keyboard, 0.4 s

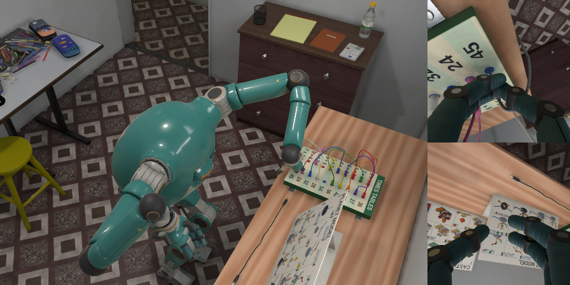R -39 1113 638, 51 86 -4, -1 5 100, 22, tips 0 -20 145, 12 19 146, -12 19 146. L 349 1360 1185, 24 82 51, -58 -30 76, 0, tips 0 5 143, 12 1 146, -12 -13 147. Base. Camera 2193, 0 72 69, 100 0 0

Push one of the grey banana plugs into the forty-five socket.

L> a1 f4
